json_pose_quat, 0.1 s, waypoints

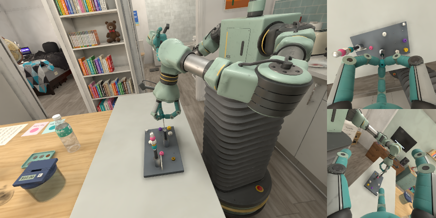R 397 -148 377, -10 99 -7, 98 11 13, 142, tips 0 -82 147, 71 41 147, -71 41 147. L 528 179 166, 23 -9 -97, 10 -99 11, 13, tips 0 16 132, 12 -6 132, -13 -7 132. Base. Camera 611 660 492, -16 -85 -51, -96 25 -11
{"right": {"position": [0.397, -0.148, 0.377], "rotation": [0.475, -0.452, -0.574, -0.490], "gripper": 0.142, "thumb": [0.000, -0.082, 0.147], "index": [0.071, 0.041, 0.147], "middle": [-0.071, 0.041, 0.147]}, "left": {"position": [0.528, 0.179, 0.166], "rotation": [0.050, 0.991, 0.054, 0.111], "gripper": 0.013, "thumb": [0.000, 0.016, 0.132], "index": [0.012, -0.006, 0.132], "middle": [-0.013, -0.007, 0.132]}, "base": [0.000, 0.000, 0.000]}

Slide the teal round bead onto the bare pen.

{"right": {"rotation": [0.475, -0.452, -0.575, -0.490]}, "left": {"position": [0.527, 0.179, 0.163], "rotation": [0.055, 0.991, 0.049, 0.115], "gripper": 0.000, "thumb": [0.000, 0.011, 0.130], "index": [0.008, -0.003, 0.129], "middle": [-0.007, -0.003, 0.128]}}
